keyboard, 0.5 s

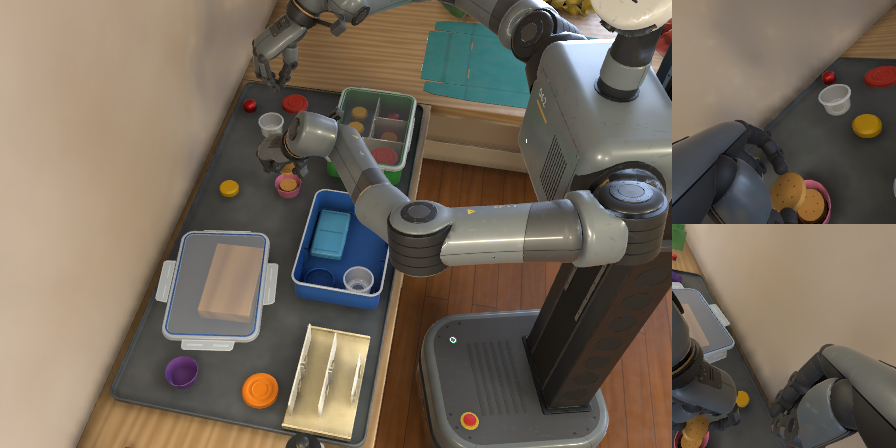R -111 861 1050, 0 100 1, -94 0 -33, 0, tips 17 42 123, 24 53 125, 6 51 125, -13 52 121. L -101 1043 989, 11 99 12, 85 -3 -52, 20, tips 17 -21 108, 26 -70 109, 6 -44 65, -13 -42 58. Camera 1126, 0 78 63, 100 0 0

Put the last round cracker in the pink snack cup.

L> f24 w6 x15 thumb 1 1 0 index 0 -1 0 middle 0 0 1 ring 0 0 1
